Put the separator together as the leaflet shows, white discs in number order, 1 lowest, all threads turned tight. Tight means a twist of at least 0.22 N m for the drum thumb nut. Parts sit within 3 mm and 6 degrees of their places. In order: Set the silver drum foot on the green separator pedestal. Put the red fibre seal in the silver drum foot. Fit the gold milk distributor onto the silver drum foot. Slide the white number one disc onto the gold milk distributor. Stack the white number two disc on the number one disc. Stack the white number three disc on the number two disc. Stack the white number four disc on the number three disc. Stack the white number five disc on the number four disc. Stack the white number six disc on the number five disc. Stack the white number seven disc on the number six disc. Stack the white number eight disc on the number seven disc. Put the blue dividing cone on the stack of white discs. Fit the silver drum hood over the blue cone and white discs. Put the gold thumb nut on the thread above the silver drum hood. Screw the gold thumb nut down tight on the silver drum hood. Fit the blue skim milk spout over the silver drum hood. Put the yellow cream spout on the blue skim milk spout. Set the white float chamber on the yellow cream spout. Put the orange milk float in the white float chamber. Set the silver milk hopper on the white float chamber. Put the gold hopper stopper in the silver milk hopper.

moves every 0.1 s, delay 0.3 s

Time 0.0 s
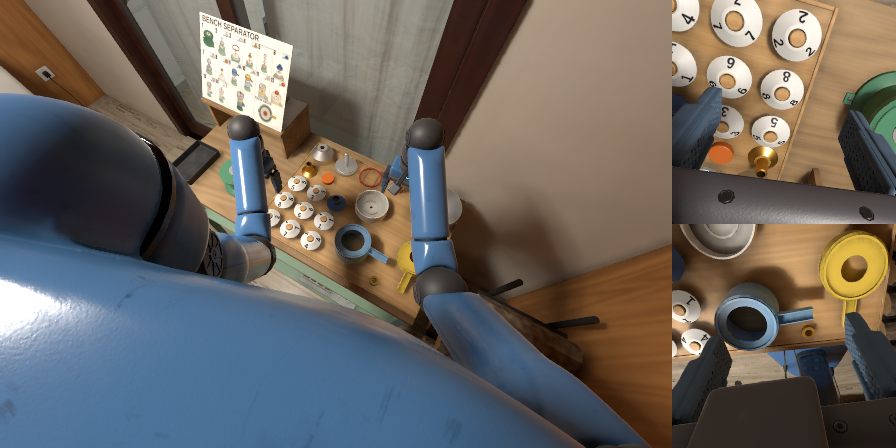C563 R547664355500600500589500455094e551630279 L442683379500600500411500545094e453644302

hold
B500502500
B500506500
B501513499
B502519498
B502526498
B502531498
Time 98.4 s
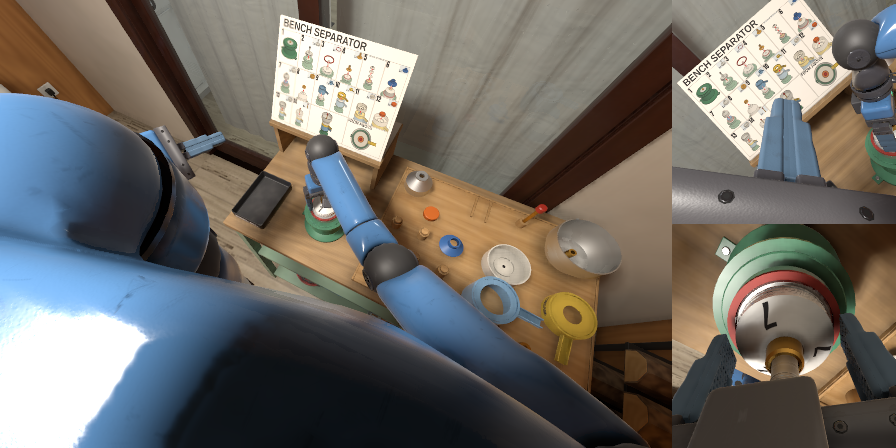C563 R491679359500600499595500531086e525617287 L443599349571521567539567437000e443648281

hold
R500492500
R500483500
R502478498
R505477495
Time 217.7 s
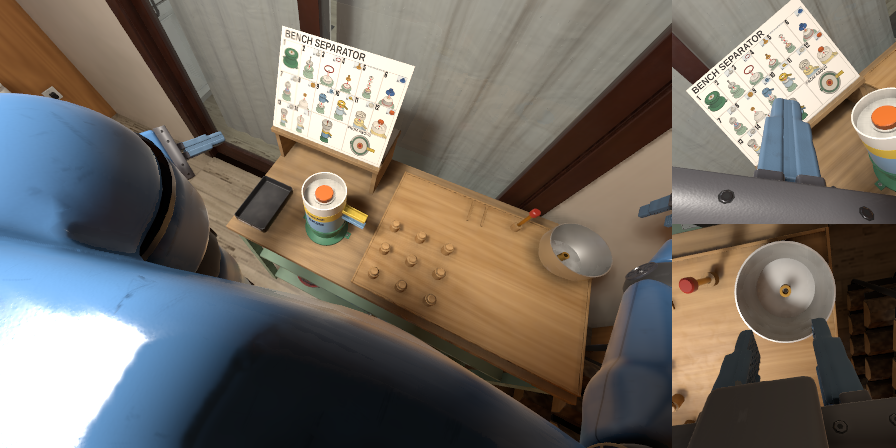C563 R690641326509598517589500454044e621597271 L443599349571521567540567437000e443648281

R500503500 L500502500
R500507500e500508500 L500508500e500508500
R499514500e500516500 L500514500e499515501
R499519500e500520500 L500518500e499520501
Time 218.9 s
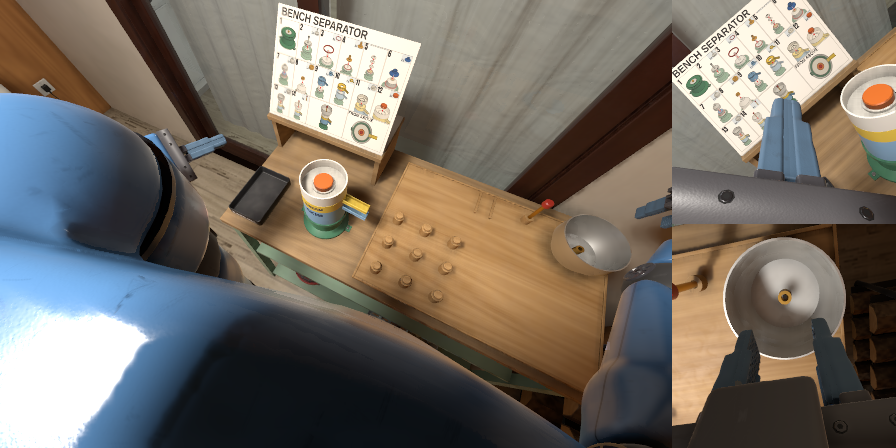C563 R690643326509598517589500454044e621596271 L443601349571521567540567437000e444648280

R500521500e500520500 L500521500e500521500
R500518500e500520500 L500519500e499520501
R500518500e500520500 L500519500e499520501
R500520500e500521500 L500521500e500521500
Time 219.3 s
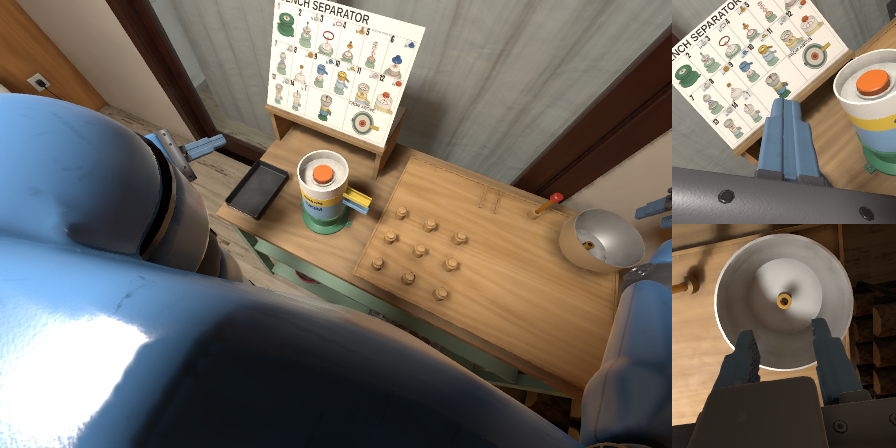C563 R691643326509598517589500454044e621596271 L443601349571521567540567437000e444648280

R500521500e500521500 L500521500e500521500
R500520500e500521500 L500520500e499520500
R500519500e500520500 L500519500e499520501
R500520500e500521500 L500520500e499520500
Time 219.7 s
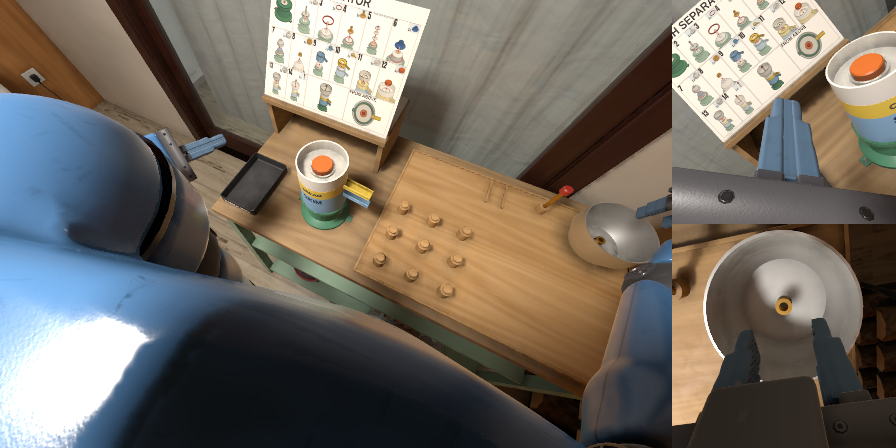C563 R691643326509598517589499454044e621596271 L443601349571521567540567437000e444647280

R500518500e500520500 L500518499e498520501
R500513499e501518500 L500513499e495518503
R500507499e500512500 L499507500e496511503
hold
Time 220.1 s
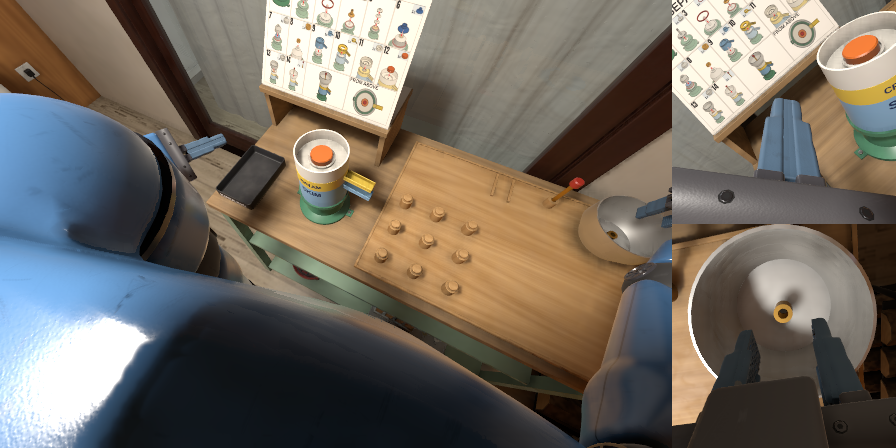C563 R691643326509598517589499454044e621597271 L443600349571521567539567437000e444649280

hold
hold
hold
hold
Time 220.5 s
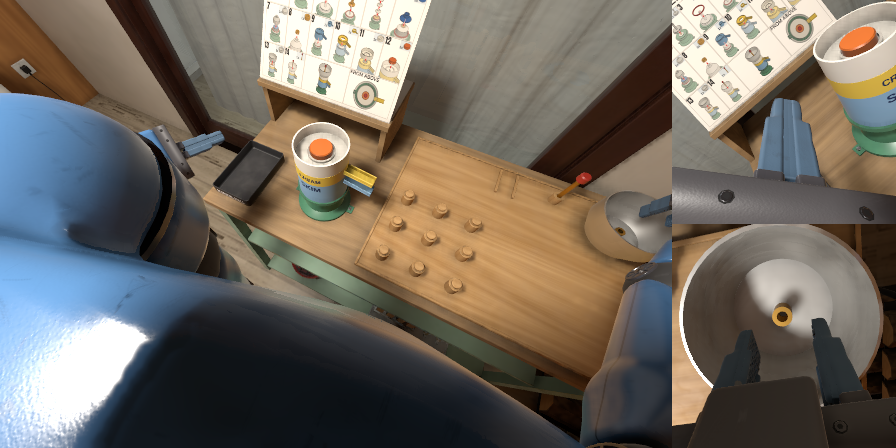C563 R691641326509598517589499454044e621597271 L443599349571521567539567437000e443648281

R498503501
R496507502500500501500
R497512502
R499516501
R500524500
